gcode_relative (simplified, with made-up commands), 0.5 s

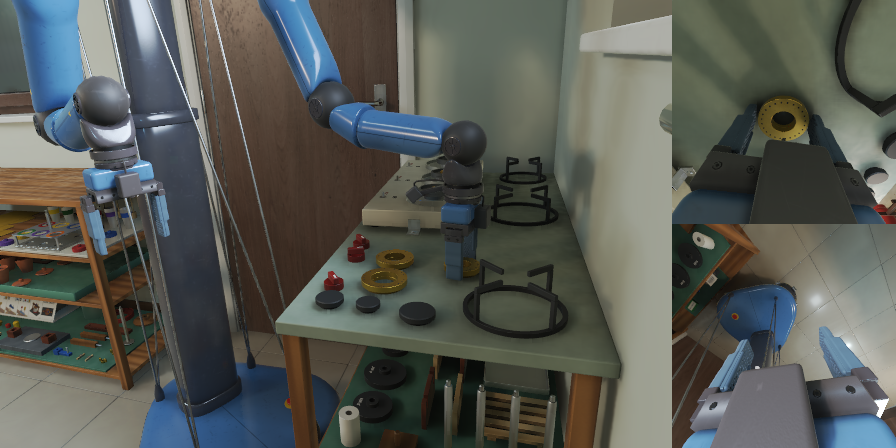R 215 -220 129, 0 0 -100, 0 -100 0, 94. L 561 233 16, 0 0 -100, 28 -96 0, 74. Base. Camera 1010 -464 384, -71 63 -32, 68 73 -7

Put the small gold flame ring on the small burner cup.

T2 G91 G1 X-2.9 Y5.2 Z8.5 A0.0 B0.0 C0.0 S54.6
